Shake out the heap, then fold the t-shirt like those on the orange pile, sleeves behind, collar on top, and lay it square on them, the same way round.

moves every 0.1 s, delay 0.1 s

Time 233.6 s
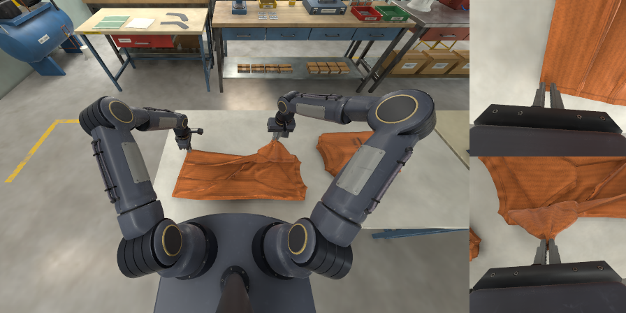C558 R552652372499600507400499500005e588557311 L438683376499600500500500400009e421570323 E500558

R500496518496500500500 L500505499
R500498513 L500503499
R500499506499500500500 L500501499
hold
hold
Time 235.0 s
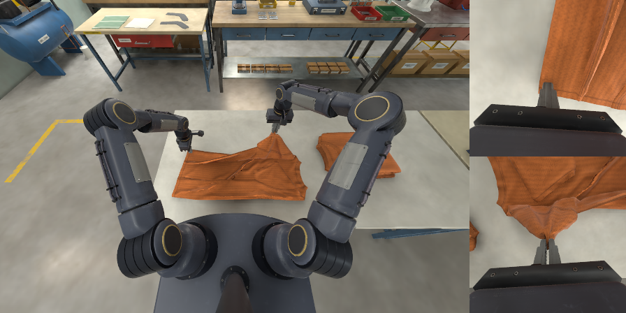C558 R551650383500600500400500500005e584562317 L438687376500600500500500400000e421572324 E500558

L500501499
L500501499
L500501499
hold
hold
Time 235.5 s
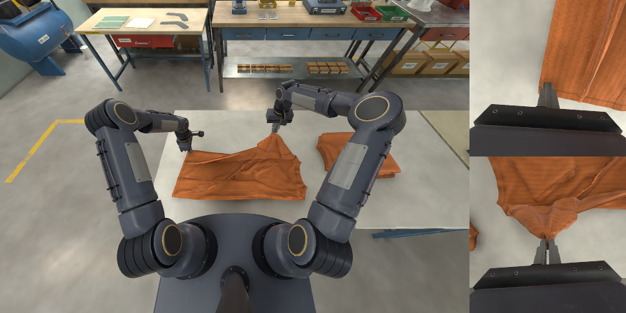C558 R551650383500600500400500500005e584562317 L438688376500600500500500400000e421573324 E500558

hold
L500500499
L500501499
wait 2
R500499499
hold
L497501498
L493501496
L491501496
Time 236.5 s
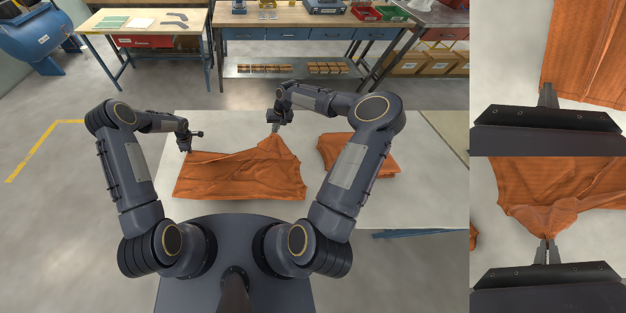C558 R551650383500600500400500500005e584562317 L437688376500600500500500400000e421573324 E500558

L490501496
L490501495
L490501495
L490501496
L490501496
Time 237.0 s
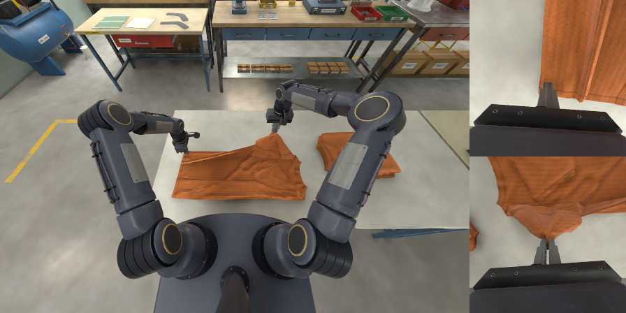C558 R551650383500600500400500500005e584562317 L432688374500600500500500400000e418572322 E500558

L491501495
L491501496
L494501497
L497501498
hold
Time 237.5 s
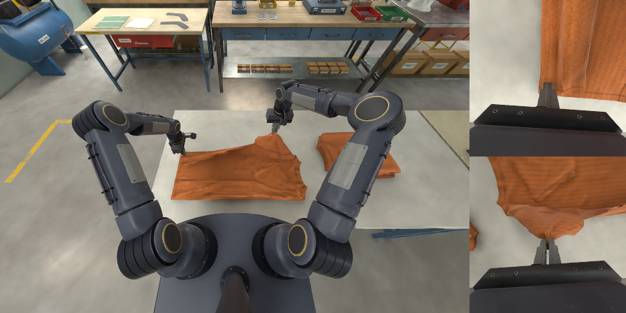C558 R551650383500600500400500500005e584562317 L429688373500600500500500400000e415572321 E500558

hold
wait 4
R500499504
R499499509
R499501515
R499502519e493516513
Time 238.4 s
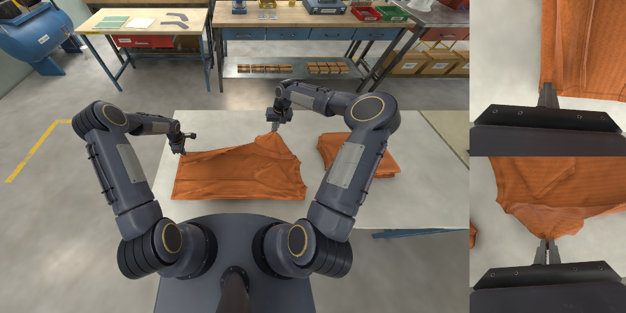C558 R551650385500600500400500500005e583564319 L429688373500600500500500400000e415572321 E500558

R499503520e492519514
R499504520
R499505521
R499505520502501499500
R499507520504501499500
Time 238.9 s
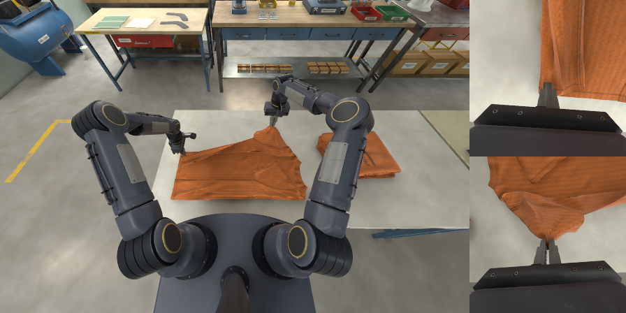C558 R550653397500600500400500500005e578573326 L429688373500600500500500400000e415572321 E500558

R499509520505500500500
R499511519506500500500
R500513517506500500500
R500514516505500500500
R500514515505500500500
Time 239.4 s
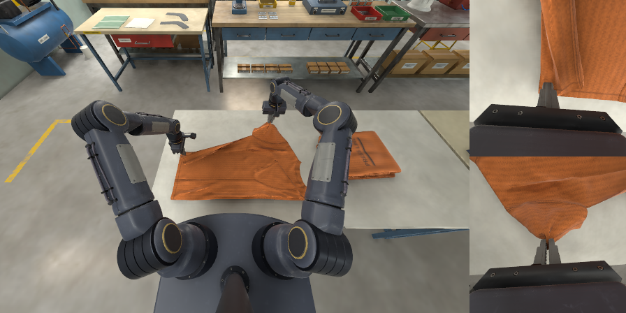C558 R550659408500600509400500501005e574580330 L429688373500600500500500400000e415572321 E500558

R500512511504500500500
R500509507503500500500
R500504503
hold
hold
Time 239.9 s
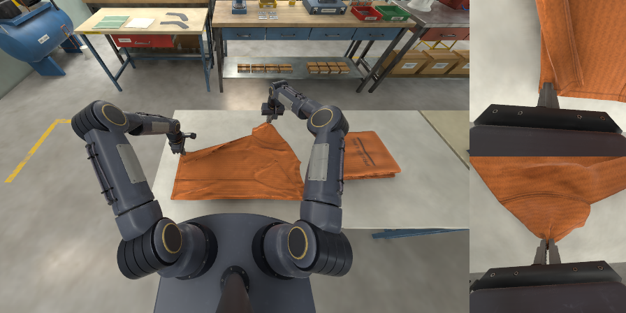C558 R550664413500599514400500501005e572585332 L429688373500600500500500400000e415572321 E500558

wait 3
R500495495
R500490491499500500500
R500486486498500500500
R499484483497500500500
R500483480496500500500
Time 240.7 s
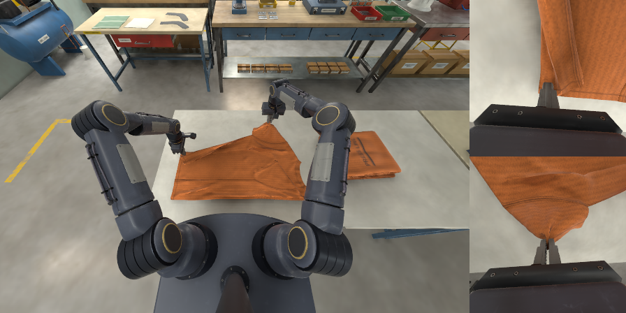C558 R550661410500599512400500501005e573581331 L429688373500600500500500400000e415572321 E500558

R500484479496499500500e508487493
R500486478497500500500e511487491
R500489477497500500500
R499490476499500500500
R500492476501500500500
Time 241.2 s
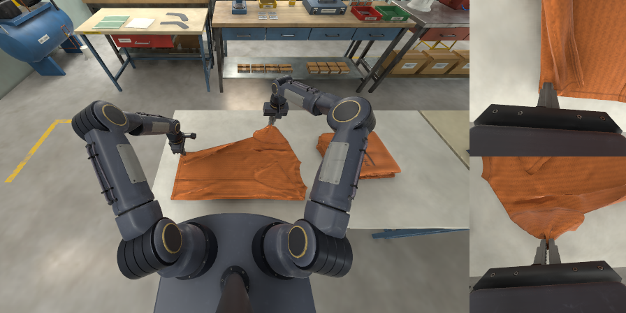C558 R550653398500600506400500500005e578572325 L429688373500600500500500400000e415572321 E500558

R500493476502500500500
R499494476503500501500
R500495476
R500495476502500500500
R499496476503500500500
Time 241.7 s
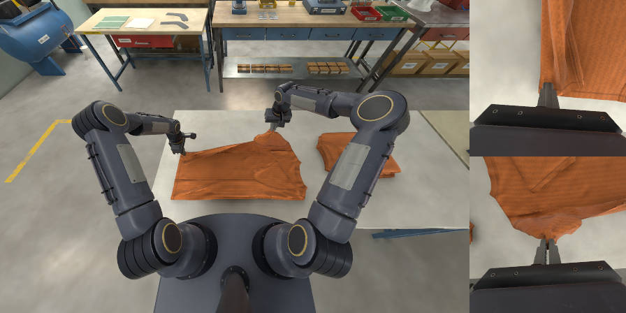C558 R550650385500599511400500500005e584561316 L429688373500600500500500400000e415572321 E500558

R499497476503500500500
R500499476503500500500
R500501476503500500500
R500503477504500500500e506490486
R500505477505500500500
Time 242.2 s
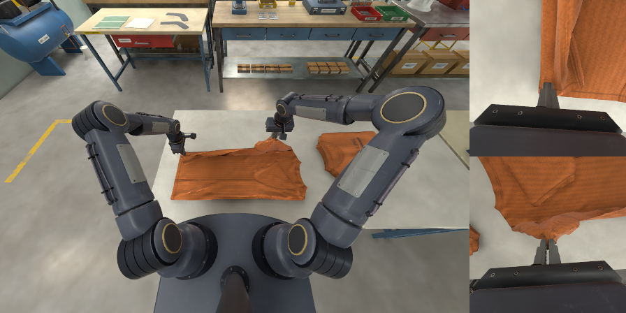C558 R549650372500598517400500500005e587552307 L429688373500600500500500400000e415572321 E500558

R500508478504500500500
R500510479504500500500
R499511480504500500500
R499511480505500500500
R500513480505500500500
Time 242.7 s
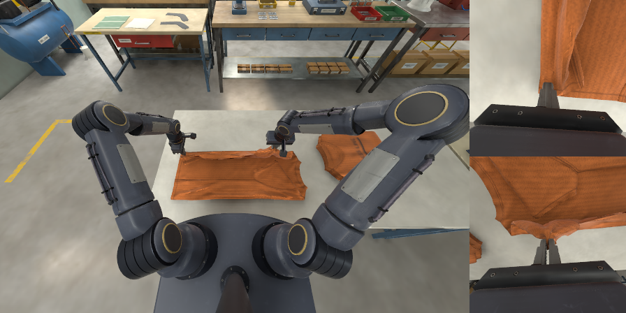C558 R549655361500597526400500500005e587547301 L429688373500600500500500400000e415572321 E500558

R500514481505500500500
R500515483505500500500
R500515484504500500500
R500517484503500500500e495504509
R499518485503500500500e499509512
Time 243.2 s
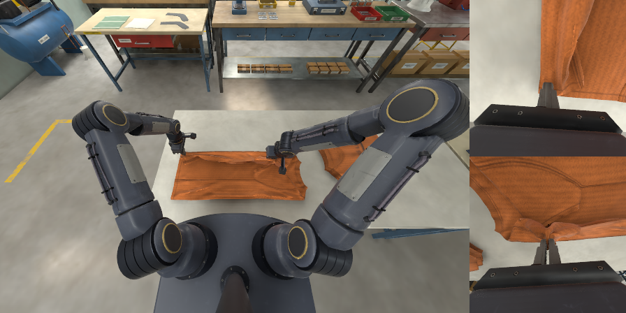C558 R549664352500594534400500500005e583544301 L429688373500600500500500400000e415572321 E500558

R500520486504500500500
R500520488504500500500
R499520489504500500500
R500520491503500500500
R500517493503500500500
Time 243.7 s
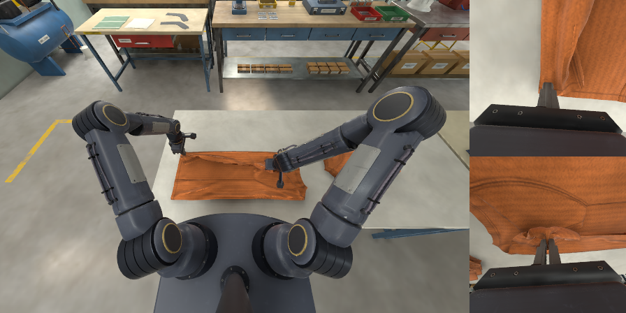C558 R549675345500592540400500500005e586552308 L429688373500600500500500400000e415572321 E500558

R499511495
R499506497501500500500
R500501499
hold
hold
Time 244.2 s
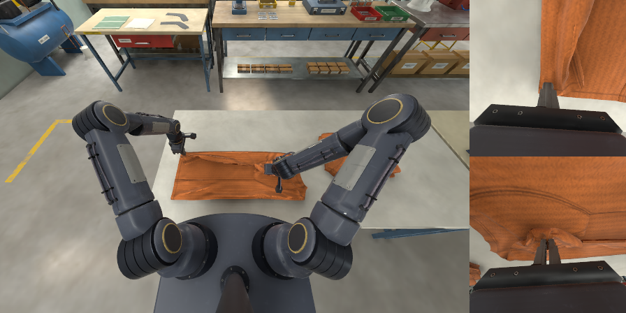C558 R549680343500591542400500500005e590560312 L429688373500600500500500400000e415572321 E500558

R500501498 L498496498500500500510
R500502496 L498491497500500500514
R500503494 L498486496
R500504493 L499482494499500500515
R500504493 L499480492
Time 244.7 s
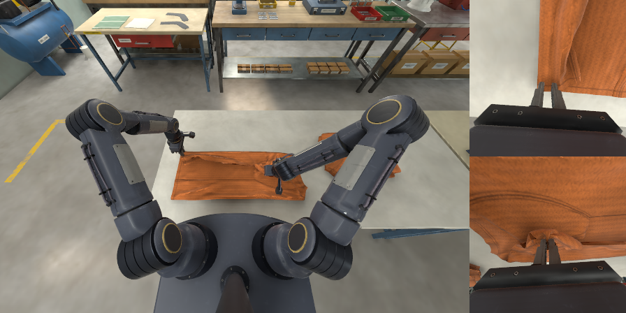C558 R549681342500591542400500500005e591561313 L428684372500600500500500400021e415569320 E500558

R500504493 L499481490500500500504
R500503494 L500483487
R500502495 L501484485500500500504
R500502496 L501486484
R500501496 L501487484
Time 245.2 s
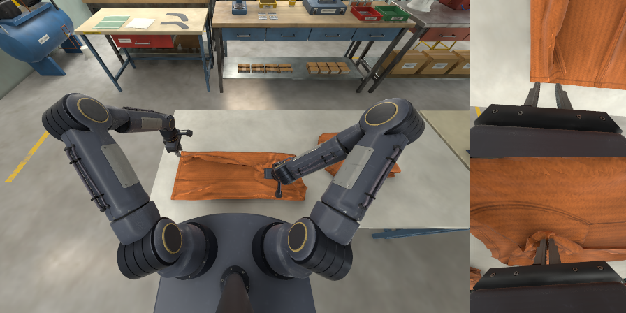C558 R549683339500591542400500500005e592564314 L428676367500600500500500400031e414561313 E500558

R500500497 L501491486
R500500497 L502494489
L501497494
hold
hold
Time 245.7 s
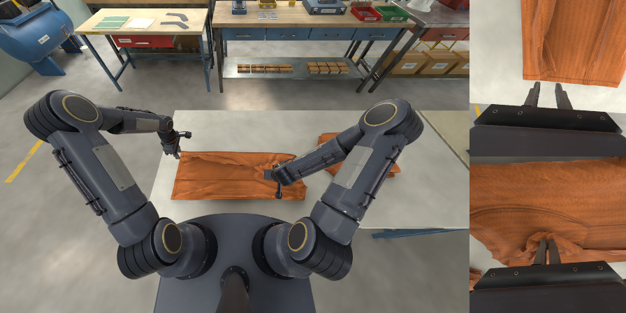C558 R549683338500591542400500500005e593565314 L428671361500600500500500400031e414555309 E500558

L503499498500497499500
L506500496500494499500
L508502495500490500500
L510504495500487500500
L510506495500486500500
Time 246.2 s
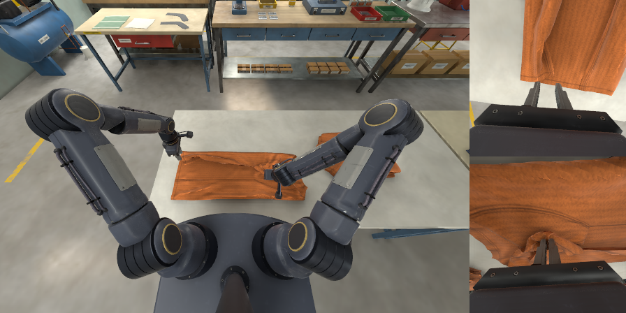C558 R549683338500591542400500500005e593565314 L430672359500600499509499400031e415555309 E500558

L508508495500487500500
L507511496500487500500
L505514497500486500500
L503517498500487500500
L502519498500489500500
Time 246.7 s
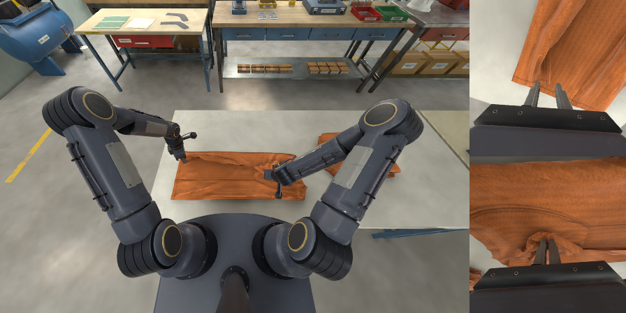C558 R549683338500591542400500500005e593565314 L435678357501600499537499407031e420556313 E500558

L501519499500494500500
L501518499
L500511499
hold
hold
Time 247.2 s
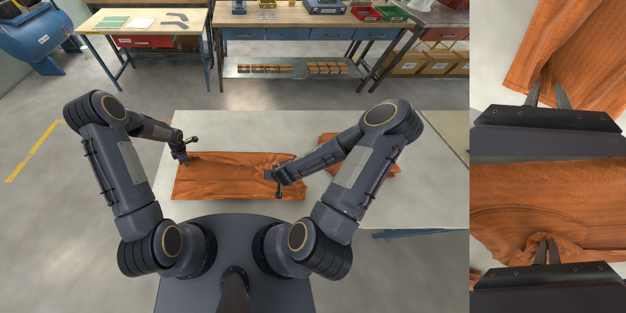C558 R549683338500591542400500500005e593565314 L435687357501600499544499410031e422562318 E500558

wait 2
L500500499
L500501499
L500501499
L500501499
L500501499
L500501500
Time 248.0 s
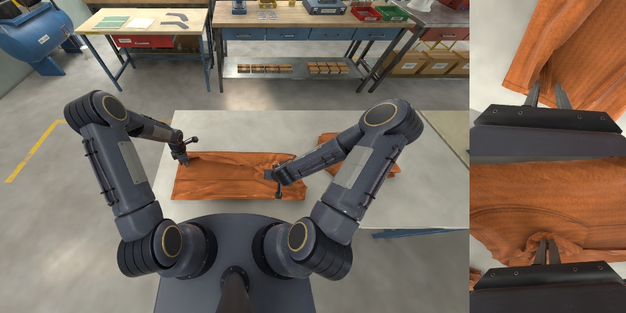C558 R549683338500591542400500500005e593565314 L435688357501600499544499410031e422562318 E500558

L500501500
L500501499
hold
L500500499
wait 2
L500500500500500500497
L499501501
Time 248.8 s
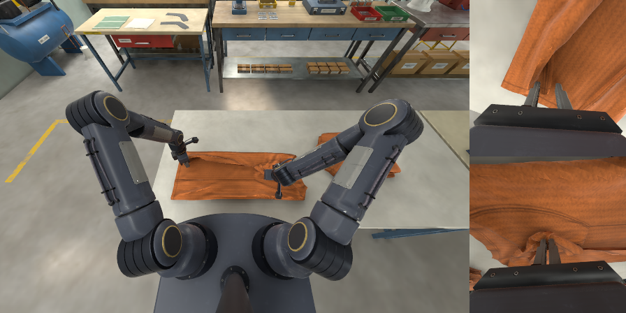C558 R549683338500591542400500500005e593565314 L435688357501600499544499410031e422563319 E500558

L499501501500500500492
L499500501
L499500501500500500495
L499501502
L499501502500500500495
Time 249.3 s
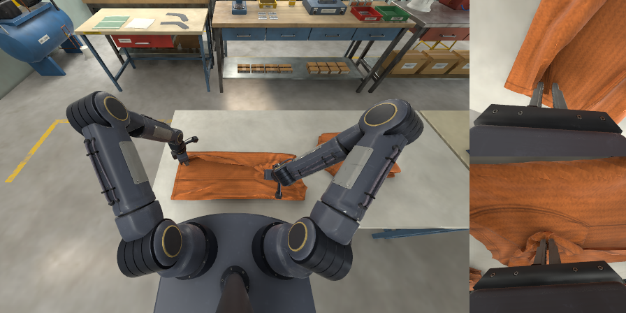C558 R549683338500591542400500500005e593565314 L435688359500600500544499410018e421563319 E500558

L498501501
L498501501500500500494
L498501503500500500494
L499501502
L499501501500500500495
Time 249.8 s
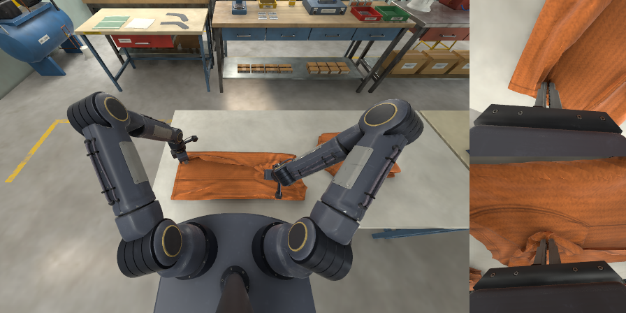C558 R549683338500591542400500500005e593565315 L434689360500600500544499410005e421564320 E500558

hold
hold
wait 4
L499498498
L499496498
L498494497
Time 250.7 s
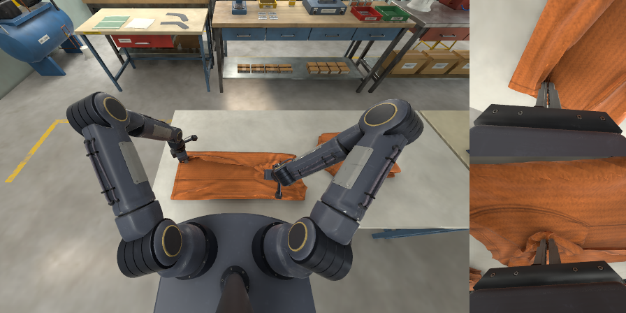C558 R549683338500591542400500500005e593565314 L433688360500600500544499410002e421564319 E500558

L498491497
L498490497
L498490497
L498492497
L499494497
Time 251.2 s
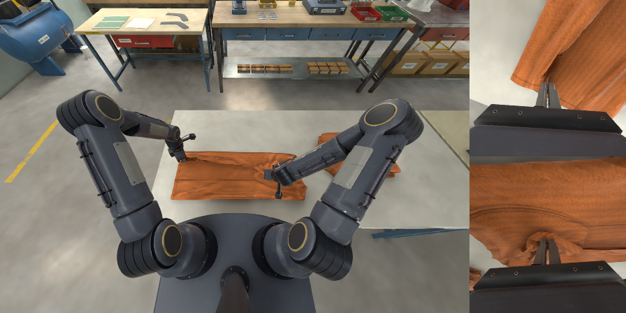C558 R549683338500591542400500500005e593565314 L432683359500600500544500410002e420561317 E500558

L500497498
hold
hold
hold
L498497500502502500500
L496494501503505501500
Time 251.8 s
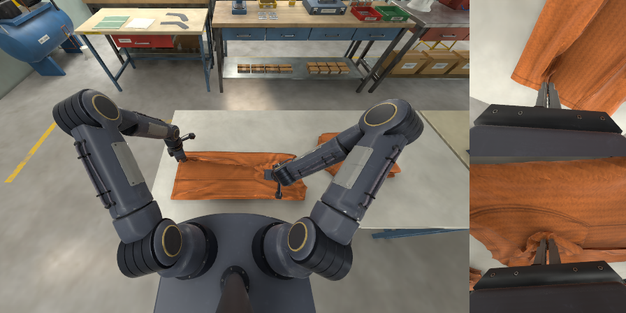C558 R549683338500591542400500500005e593565314 L432683359500600500543500410002e420560316 E500558

L494491501505508502500
L493490502506511502500
L493490502507513502500
L493492502508514503500
L494495502510513503500
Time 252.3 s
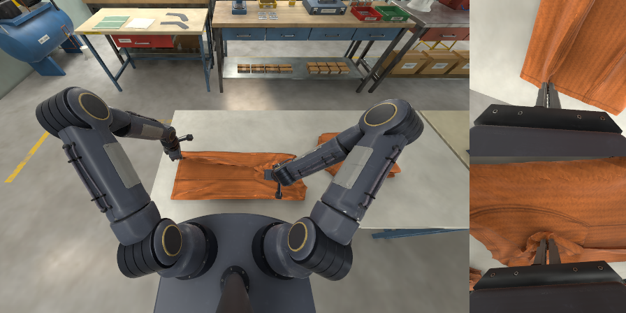C558 R549683338500591542400500500005e593565314 L429678360498599511525511404002e418555311 E500558

L497499501511512502500
L498504498512510502500
L499508495511507501500
L501511494510505501500
L501510494508504501500
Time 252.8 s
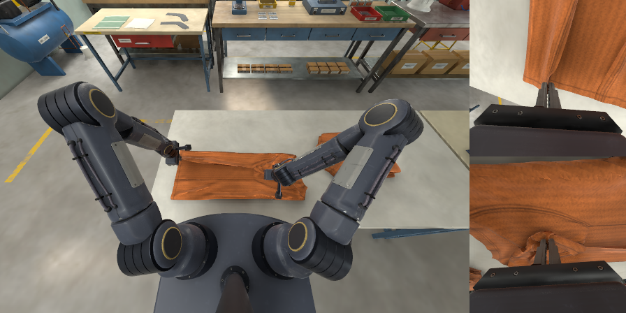C558 R549683338500591542400500500005e593565315 L427680360499595531506531405002e423552311 E500558

L501509494507504500500
L499509494506503500500e535512517
L499507496505502501500e528512514
L500505497504502501500e517509509
Le508505505
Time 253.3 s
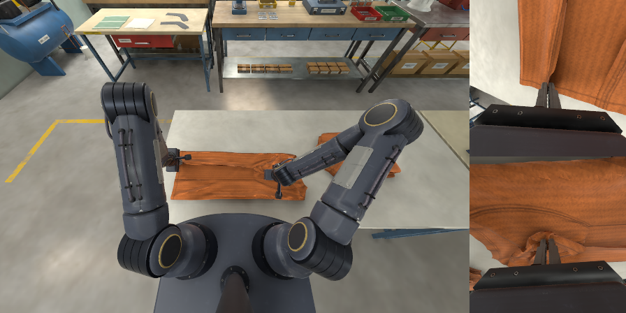C558 R549683338500591542400500500005e593565314 L427685358500591541501541409002e443556320 E500558

hold
hold
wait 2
R500499499500500500517 L500500499500500500520
hold
R500500499
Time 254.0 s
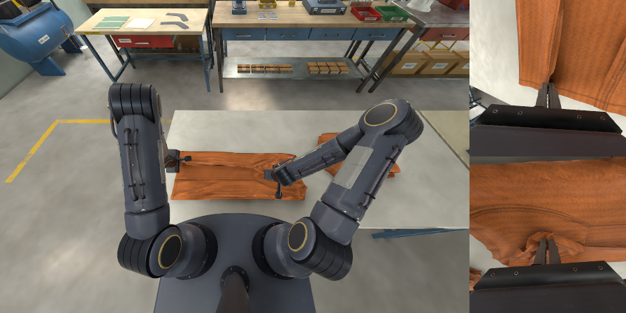C558 R549683338500591542400500500005e593565314 L427686357500591542500542409002e446557321 E500558

hold
hold
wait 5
R500494496501500500504 L500494497500500500503
R501488493500500500511 L500488494500500500508
R503482491 L500482492
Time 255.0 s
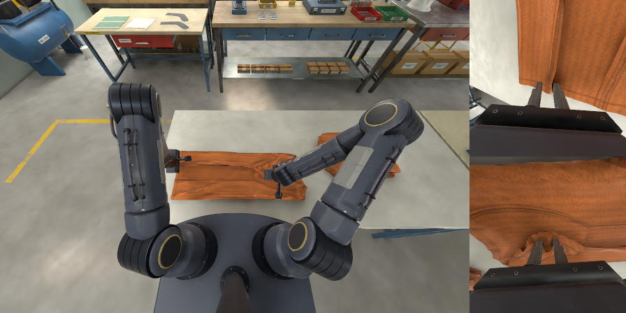C558 R549683337500591542400500500022e593565314 L427685357500591542500542409022e445556320 E500558

R504479491499497499500 L500479491499500500508
R506479493496492497500 L501478492496500500500
R508481496494488496500 L502480493493500499500
R509483499493487496500 L501481496493500500500
R510484499493487497500 L500481498494500501500
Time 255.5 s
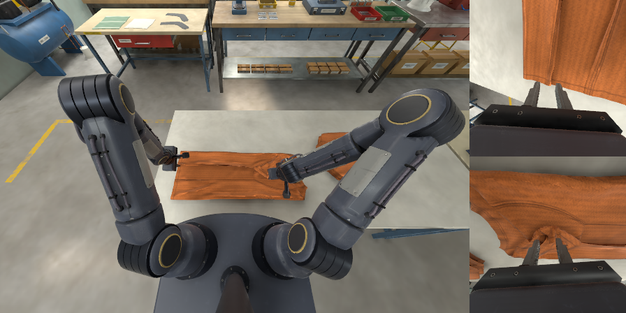C558 R552672334499593537401503489033e589549303 L428675353501593537500537407031e434545309 E500558

R512486499494489497500 L502482497494500500503
R512489500496491497500e480482486 L503486497495500500500
R512489502496491498500e489488487 L505488497495500500500
R514489503495490497503 L506487497495500499500
R518489503494488496500 L506485497494500499500
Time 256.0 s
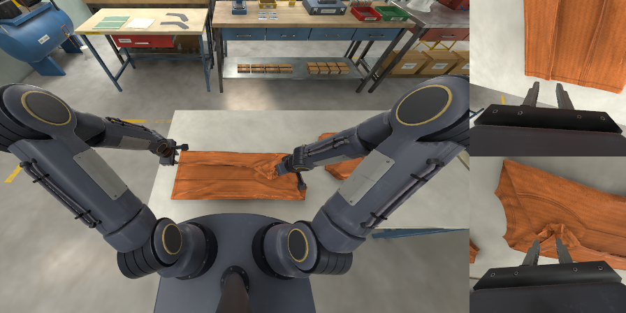C558 R558665335498596528405506470033e580537293 L429666352499596528500528404034e415543296 E500558

R521489503493487497500 L507484497494500500500
R523489505493487497500 L508485496494501500500
R523490507494487497500 L507487497494500500500
R524492509494487497500 L506488498494500500500
R522494509495489497500 L506490498494500500500
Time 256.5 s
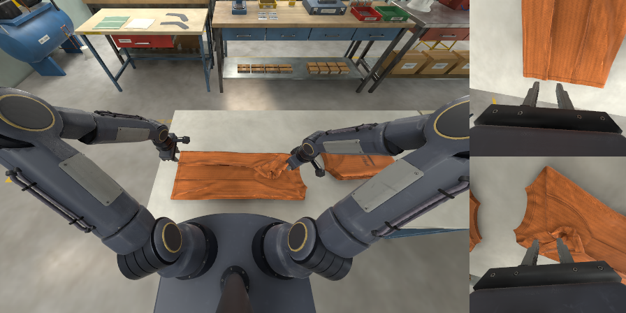C558 R569659338498599515415507447036e591539285 L432658350500599516500516401034e413542292 E500558

R517496508496492498500 L505492498496500500500
R510497505498496499500 L504495498498500500500
hold
R501499499
hold
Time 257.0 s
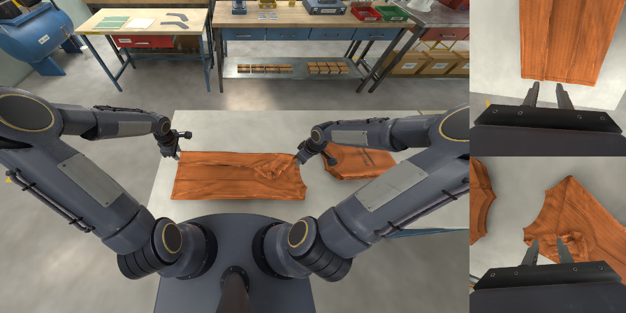C558 R577657342500600509423505437036e594541286 L435654350500600509500509400034e414542292 E500558

hold
R496500499500496499500
R492500499500492499500
R488500498499488499500
R484500498499485499500
R483501499499483500500
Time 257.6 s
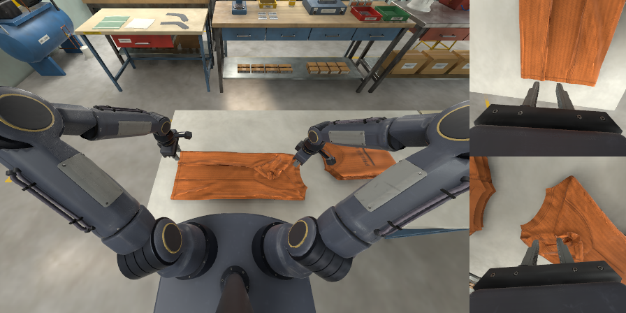C558 R575657342500600509428506431036e594542287 L435655350500600509500509400034e414542292 E500558

R484501499499483500500
R486501498500483499500
R486501498500483499500
R487502498499484499500
R487503498499483499500
